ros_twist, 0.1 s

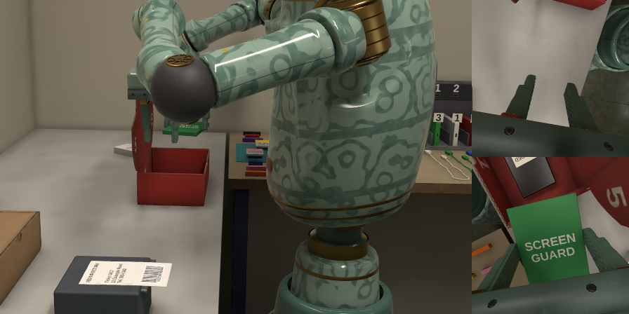R 301 -333 921, 7 19 -98, 94 -34 0, 84. L 371 69 983, -2 -10 -99, -99 15 0, 40. Base. Camera 401 1307 1260, -13 -96 -25, -99 13 2

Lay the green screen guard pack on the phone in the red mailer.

right_twist: {linear: {x: 0.044, y: 0.230, z: -0.024}, angular: {x: 0.03, y: 0.00, z: 0.32}}
right_gripper: {position: 0.083}
left_twist: {linear: {x: 0.000, y: 0.000, z: 0.000}, angular: {x: 0.00, y: 0.00, z: 0.00}}
left_gripper: {position: 0.040}
cmd_vel: {linear: {x: 0.000, y: 0.000}, angular: {z: 0.00}}
